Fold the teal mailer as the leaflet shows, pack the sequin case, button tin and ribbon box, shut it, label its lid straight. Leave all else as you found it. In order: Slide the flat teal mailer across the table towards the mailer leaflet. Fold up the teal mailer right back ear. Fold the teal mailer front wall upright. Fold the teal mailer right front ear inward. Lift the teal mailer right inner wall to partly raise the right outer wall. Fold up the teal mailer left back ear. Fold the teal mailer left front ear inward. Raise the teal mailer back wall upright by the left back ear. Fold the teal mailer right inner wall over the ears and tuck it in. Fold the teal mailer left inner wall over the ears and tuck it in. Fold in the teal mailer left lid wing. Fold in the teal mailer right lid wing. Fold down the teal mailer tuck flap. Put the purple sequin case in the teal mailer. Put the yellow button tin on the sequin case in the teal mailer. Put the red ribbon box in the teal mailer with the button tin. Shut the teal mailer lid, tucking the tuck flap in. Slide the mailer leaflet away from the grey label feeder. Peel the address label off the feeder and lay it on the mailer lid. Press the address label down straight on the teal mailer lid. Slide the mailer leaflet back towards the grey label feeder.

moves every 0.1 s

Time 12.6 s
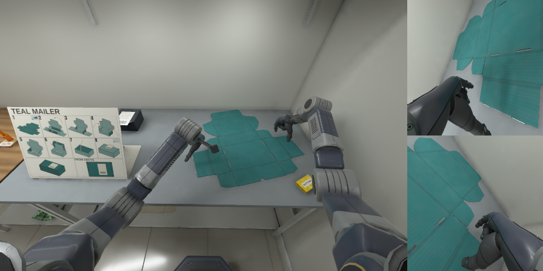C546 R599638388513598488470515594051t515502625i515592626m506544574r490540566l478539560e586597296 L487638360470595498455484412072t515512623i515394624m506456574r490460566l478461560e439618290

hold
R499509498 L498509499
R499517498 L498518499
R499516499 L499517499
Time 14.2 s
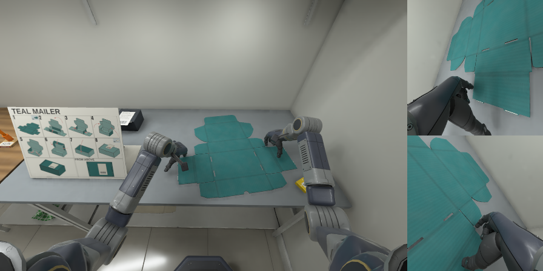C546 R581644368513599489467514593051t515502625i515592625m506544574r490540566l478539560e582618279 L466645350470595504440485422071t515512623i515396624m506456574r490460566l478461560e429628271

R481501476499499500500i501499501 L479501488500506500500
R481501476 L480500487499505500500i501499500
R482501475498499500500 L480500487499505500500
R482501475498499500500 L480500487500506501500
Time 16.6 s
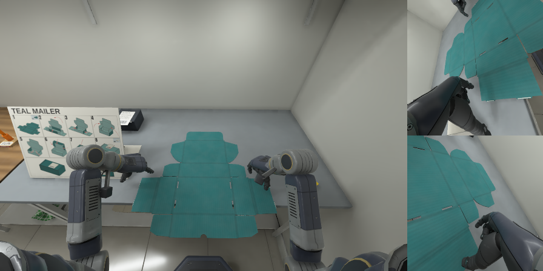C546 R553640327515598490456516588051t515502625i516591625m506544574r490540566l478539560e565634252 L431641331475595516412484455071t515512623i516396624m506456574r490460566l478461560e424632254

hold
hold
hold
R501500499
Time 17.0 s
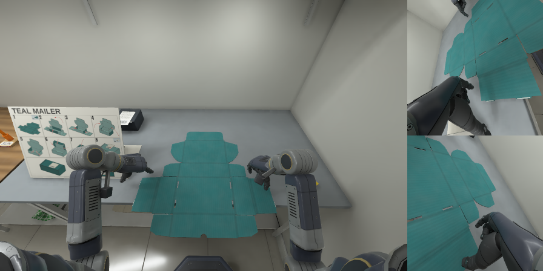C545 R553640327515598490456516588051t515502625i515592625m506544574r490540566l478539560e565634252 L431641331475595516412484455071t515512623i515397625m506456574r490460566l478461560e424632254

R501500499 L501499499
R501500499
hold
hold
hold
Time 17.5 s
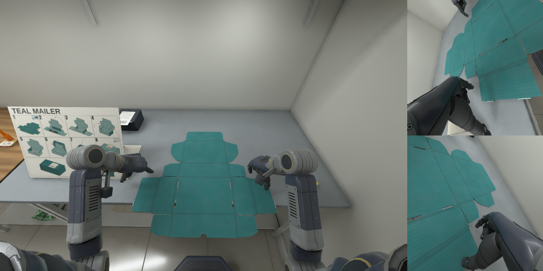C545 R554641327515598490456516588051t515502625i515592625m506544574r490540566l478539560e565634252 L431641331475595516412484455071t515512623i515397625m506456574r490460566l478461560e424632254

B496500500
B485500499
R500499498 B469501499
B456502498
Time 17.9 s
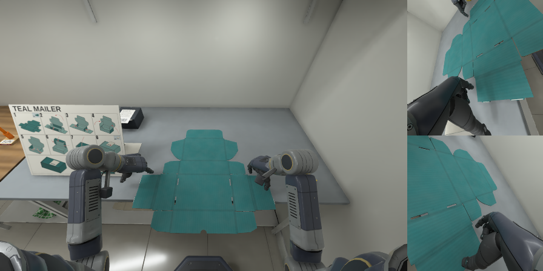C546 R553641326515598489456516588051t515502625i515592625m506544574r490540566l478539560e565634249 L431641329475596515412484455071t515512623i515397625m506456574r490460566l478461560e424632251

B448502498
B446502498
B450501498
B460501498
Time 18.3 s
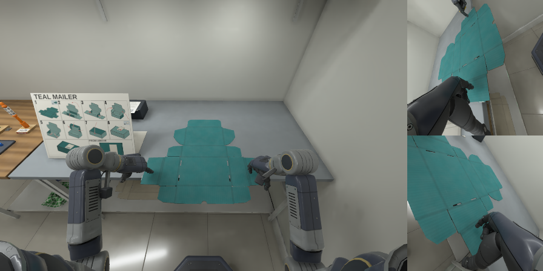C545 R554640328515598490456515588051t515502625i515592625m506544574r490540566l478539560e565634253 L431640331475595516412485455071t515512623i515397625m506456574r490460566l478461560e425632255

B474501499
B490501500
hold
hold
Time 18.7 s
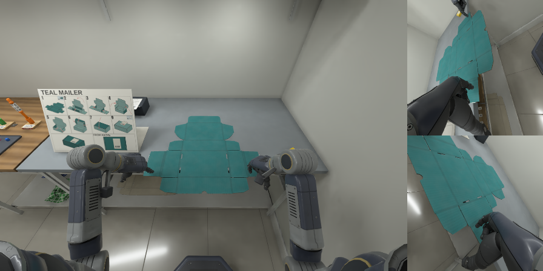C545 R554640328515598490456515588051t515502625i515592625m506544574r490540566l478539560e565634253 L431640331475595516412485455071t515512623i515397625m506456574r490460566l478461560e424632255

hold
hold
hold
hold
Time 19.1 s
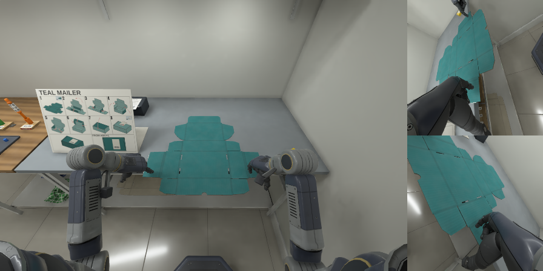C545 R553640327515598490456516588051t515502625i515592625m506544574r490540566l478539560e565634252 L431640331475595516412485455071t515512623i515397625m506456574r490460566l478461560e424632254

hold
hold
hold
R499500509505496504500t500502500i500497498 L519498500497503499500
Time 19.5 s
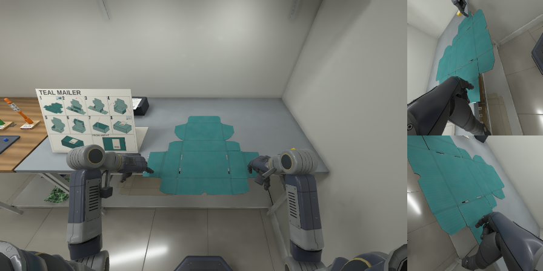C546 R553641327515598490456516588051t515502625i515592625m506544574r490540566l478539560e565634252 L431641331475595516412484455071t515512623i515397625m506456574r490460566l478461560e424632254

R497500519509491507500t500506495i500489485 L537497502494507497500
R498503523510489508500t500510488i501488482 L545498504492508497500
R498505525511489508500t500511483i501493488 L545498504492508497500
R496502527511490508500t500504491i501498495 L544498503492508497500
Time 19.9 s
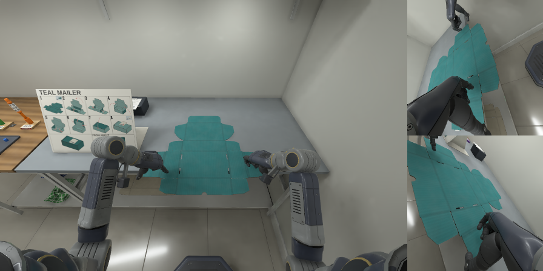C545 R552642338504600506442498581034t516512614i516579609m506544574r490540566l478539560e565634252 L449640332480598508407484467071t515512623i515397625m506456574r490460566l478461560e423629263

R494498529511490509500t500504493 L544498503492508496500
R493496530511489509500t499502500i500498499m500500499r500500499 L544498503493508496500
R494495530511489508500t500502497i500500499m500500499r500501500 L544498503493508497500
R494495530511490508500m500500501r500500501 L545499503493508497500
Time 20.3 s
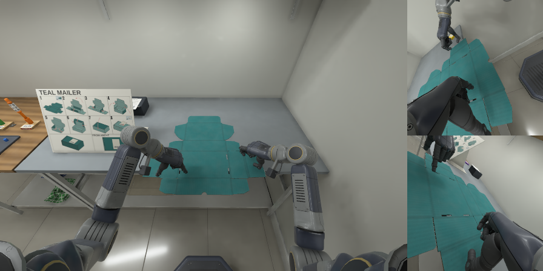C545 R549641350491598519432480571030t515516609i516577608m506544574r490540566l478539560e569632258 L467639333485599499403485479071t515512623i515397625m506456574r490460566l478461560e425625274

R493496530511490508500m500500501r500500501 L545499503493508496500
R493496530511490508500 L544499503492508496500
R494496529510490509500 L542500503493507496500
R494496529510489509500 L531506502495505497500
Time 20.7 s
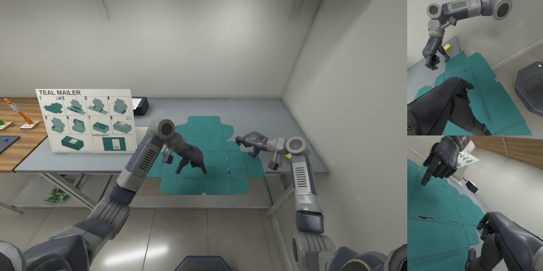C546 R545639366473591532426459553029t516516607i516578607m506544575r490540567l478539560e573628266 L489639335489599488401488494070t515512623i515397625m506456574r490460566l478461560e431620286

R494496529511489508500 L516511501497503498500
R495496529511490508500 L506508500
R495498526510490508500 L500503499
R496508516507494505500 L499503499
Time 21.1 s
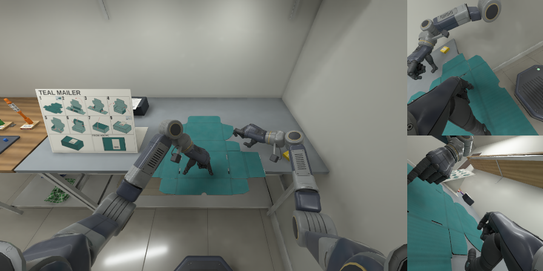C546 R542638379456581540425443533029t516516607i516578607m506544575r490540567l478539560e575621279 L493643335490598485401490497071t515512623i515397625m506456574r490460566l478461560e433620287

R498517504 L499506499
R499514498 L499509499
L499509499
L499507499
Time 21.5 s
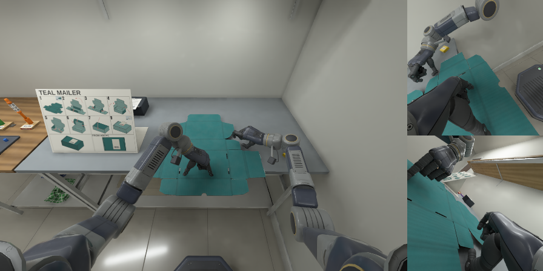C545 R541643381454579541425441530029t516516607i516578607m506544575r490540567l478539560e574621280 L493646335491599486401490497071t515512623i515397625m506456574r490460566l478461560e433621286

R499500500 L499504499500500501500i500497499
R492500500 Li500496499
R485499499
R483499499 L500502499i500497499
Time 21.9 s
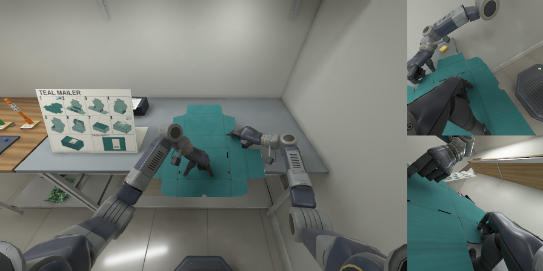C546 R538643381454579541425441530029t516516607i516578607m506544575r490540567l478539560e573622280 L493646335491599486400491497072t515512623i516395624m506456574r490460566l478461560e433621285

R485499499 L500500500501500501500e497498502
R490499499 L498489506505500497500i499498499
L495478515509500494500
R500499499 L494483525510501495500i499500500
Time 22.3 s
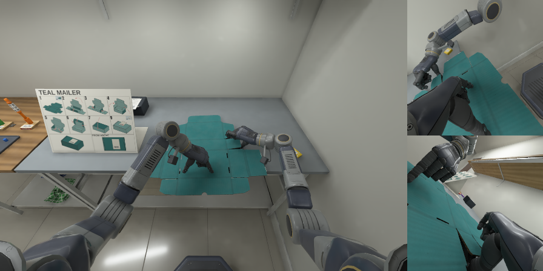C546 R534643381454579541425441530029t516516607i516578607m506544575r490540567l478539560e571623279 L492642339496600493400495497072t515512623i515394623m506456574r490460566l478461560e431620286

L494494534510500497500i501500500
L495502534508500498500i501500500
L495506528507500499500
L497510516505500499500
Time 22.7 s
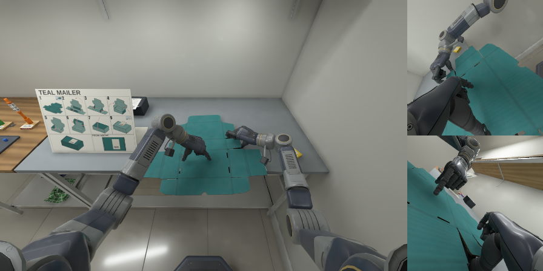C546 R534643381454579541425441530029t516516607i516578607m506544575r490540567l478539560e571623279 L491641352499600504400499497072t515512623i516394624m506456574r490460566l478461560e431616290

L498513506
Rt500499500 L499516501
R499498499500500499500 L500516500i499501500
R495495500497500493500 L500512499
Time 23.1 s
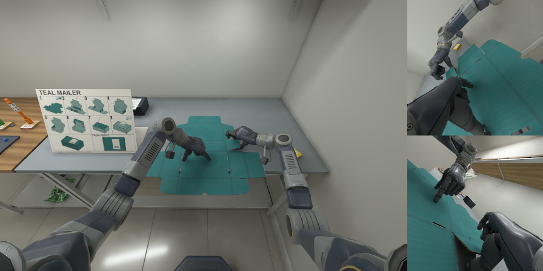C545 R534642381455579541425441530030t516515607i516578607m506544575r490540567l478539560e571623279 L490646356500600507400500497074t515514622i516394623m506456574r490460566l478461560e432617289

R490491501494499487500e508491509
R484488501494498484500
R480486501494497484500t500501500 Lt501497501
R475488500494496484500
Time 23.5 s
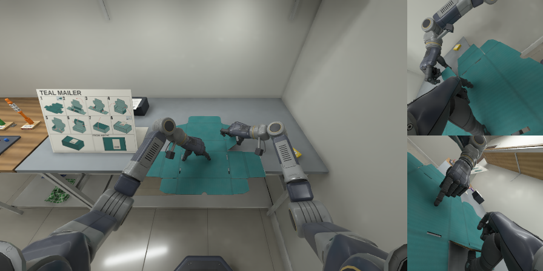C545 R528638381472590533413462532030t516515607i516578607m506544575r490540567l478539560e573618285 L490647356500600508400501497074t515514622i515394623m506456574r490460566l478461560e432617290

R473492499495495485500 Lt501496501i499502500
R472497499495494485500
R471502499496493486500t501501499 Lt501495502i499503501
R470510499497492488500 Li499506502
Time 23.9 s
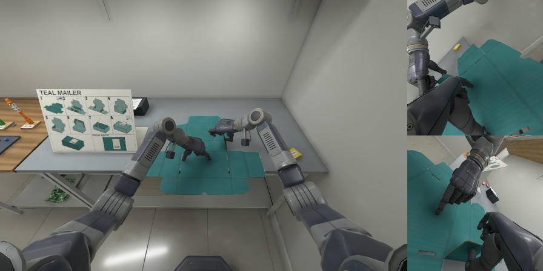C545 R517637381491597524405485526030t516516607i516578607m506544575r490540567l478539560e570611295 L490647356500600508400500497075t515515622i516393623m506456574r490460566l478461560e432617290

R471517498497492490500 Lt501494502i499508502
R475522499498494493500 Lt501494502i499510503
R481524499500497496500 Li499511503
R489516499 Lt501493502i499513503
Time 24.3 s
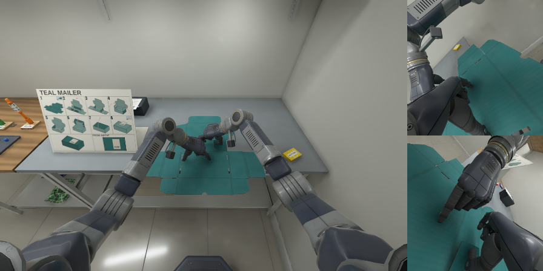C545 R507646380501598521402497518029t517517607i516578607m506544575r490540567l478539560e564608299 L491647356501600508400501497074t515514622i515394623m506456574r490460566l478461560e432617290

Rt500499500 Lt501492502i499514503
Li500515504
Lt501491503i500514504
Rt500499500 Lt501490503
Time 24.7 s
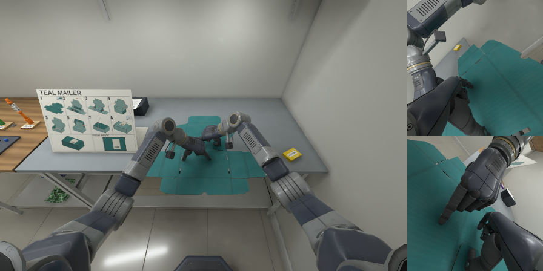C545 R506647380501598522402497518029t516517607i516578607m506544575r490540567l479539560e563608299 L491646356501600508400501498074t515515622i515395624m506456574r490460566l478461560e432617290

Rt499499500
Lt501489503
hold
Rt500499500 Lt501489503
Lt501488503
hold
Lt501489503
R500501501 Lt501490503
Rt500498500e495501500 Lt501491502
